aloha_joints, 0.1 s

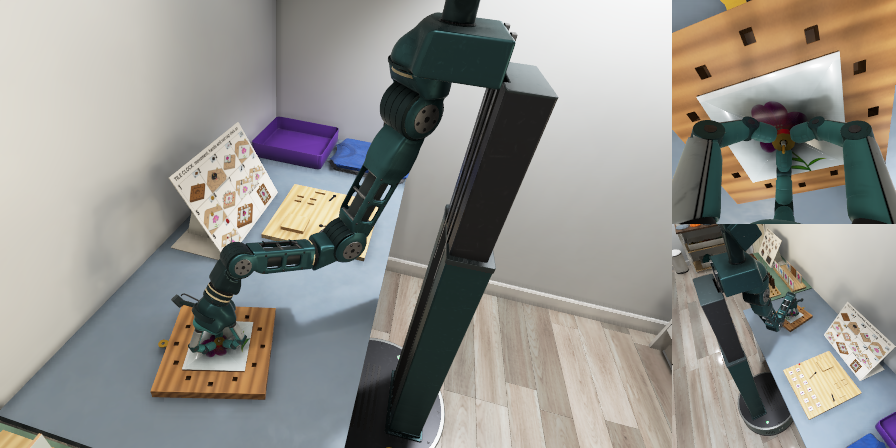R joints -40 16 87 12 -65 161, 416 306 27, -1 -1 -100, -54 -84 1, 19, tips 0 -18 135, 15 8 136, -16 9 136. Torso joints 703. Base. Camera 88 841 857, 12 -79 -60, -97 -21 9
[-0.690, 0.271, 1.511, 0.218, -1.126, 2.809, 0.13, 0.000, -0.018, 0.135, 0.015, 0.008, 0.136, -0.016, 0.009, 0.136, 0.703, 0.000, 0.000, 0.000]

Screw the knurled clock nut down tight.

[-0.718, 0.262, 1.527, 0.112, -1.104, 2.966, 0.03, 0.000, -0.013, 0.133, 0.008, 0.005, 0.131, -0.008, 0.004, 0.131, 0.703, 0.000, 0.000, 0.000]
